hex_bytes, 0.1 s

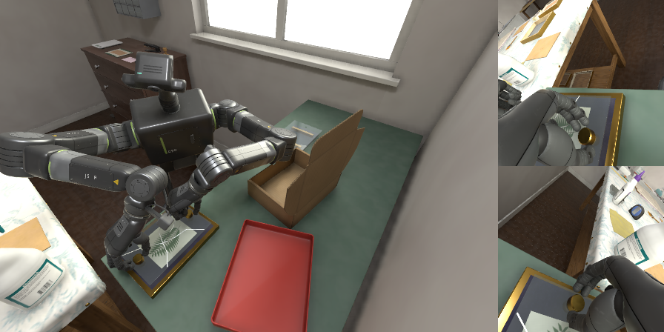R -297 570 266, 1 100 0, -72 1 -69, 27, tips 15 26 125, 24 68 125, 7 68 125, -10 40 66, -22 40 59. L -193 570 408, 1 100 1, 100 -1 7, 28, tips 15 -25 124, 24 -68 125, 6 -68 125, -10 -40 65, -21 -39 59. Base. Camera 605, -1 68 73, 100 1 0

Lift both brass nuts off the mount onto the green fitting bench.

7F77F87F88057F6821B778008008008008008008008008008008008008008008008007F57FA8007F483CB73800800800800800800800800800800800800800800800800800800
